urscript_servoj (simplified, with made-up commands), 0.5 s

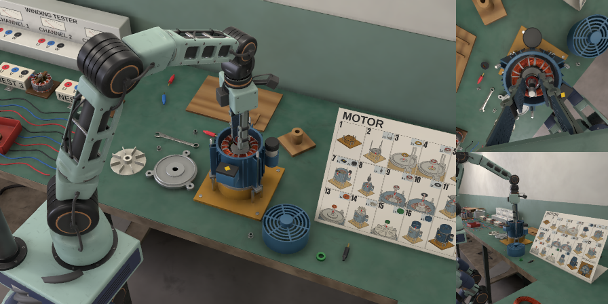R joints 49 17 32 105 -10 61 24, 445 -168 189, 1 -1 -100, -60 -80 0, 30. Torso joints 295. Camera -557 -752 1358, 58 36 -73, 51 -86 -2
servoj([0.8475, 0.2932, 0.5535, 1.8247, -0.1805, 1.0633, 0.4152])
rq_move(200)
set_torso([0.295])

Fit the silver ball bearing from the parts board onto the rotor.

servoj([0.8477, 0.2873, 0.5507, 1.8202, -0.1694, 1.0833, 0.4054])
rq_move(218)
